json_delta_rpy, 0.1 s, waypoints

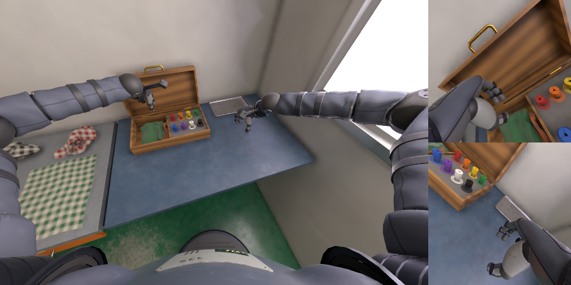R 623 -139 94, 0 0 -100, 90 44 0, 57, tips 15 11 124, 24 83 125, 6 83 125, -10 41 66, -21 39 59. L 683 295 168, 14 5 -99, -94 -31 -14, 23, tips 15 -28 125, 24 -66 125, 6 -66 125, -10 -40 66, -22 -39 60. Base. Head 0 52. Camera 126 0 592, 62 0 -78, 0 -100 0

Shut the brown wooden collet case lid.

{"right": {"position": {"x": -0.1, "y": 0.2, "z": 0.7}, "rotation": {"roll": 0.0, "pitch": -0.1, "yaw": 0.7}, "thumb": {"thumb_x": 0.1, "thumb_y": 0.1, "thumb_z": 0.0}, "index": {"index_x": -0.2, "index_y": 0.0, "index_z": 0.3}, "middle": {"middle_x": 0.0, "middle_y": 0.1, "middle_z": 0.0}, "ring": {"ring_x": 0.0, "ring_y": 0.1, "ring_z": -0.1}, "little": {"little_x": 0.6, "little_y": 0.1, "little_z": -0.2}}, "left": {"position": {"x": 2.3, "y": -3.0, "z": 18.3}, "rotation": {"roll": 1.4, "pitch": -3.2, "yaw": 0.0}, "thumb": {"thumb_x": 0.1, "thumb_y": 0.2, "thumb_z": 0.0}, "index": {"index_x": 0.0, "index_y": -0.1, "index_z": 0.0}, "middle": {"middle_x": 0.0, "middle_y": 0.4, "middle_z": 0.0}, "ring": {"ring_x": -0.1, "ring_y": 0.6, "ring_z": 0.0}, "little": {"little_x": 0.7, "little_y": -0.1, "little_z": -0.9}}, "head": {"pan": -0.3, "tilt": -0.3}}
